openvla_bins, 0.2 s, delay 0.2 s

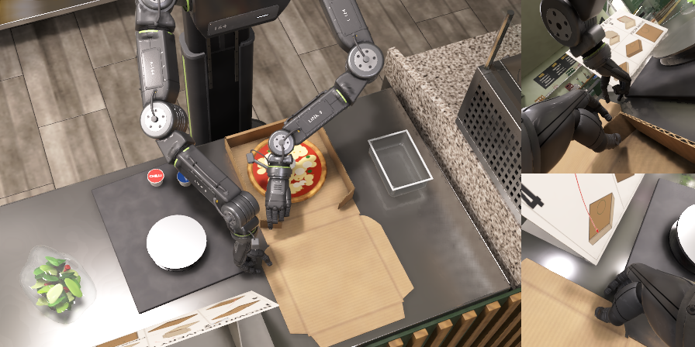R 5 233 1869, 68 49 54, -72 57 40, 14, tips 13 21 104, 13 58 106, 5 37 62, -8 34 55, -18 33 50. L 27 122 1917, -4 80 59, 6 -59 81, 13, tips 12 -21 104, 13 -58 105, 5 -37 63, -8 -34 56, -18 -33 50. Base. Camera 1736, 2 -53 -85

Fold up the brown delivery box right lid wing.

128 128 128 128 128 128 43 128 128 128 128 128 128 128 128 128 128 128 128 128 128 128 128 128 128 128 128 128 33 129 125 128 128 130 128 128 128 128 128 128 128 128 128 128 128 128 128
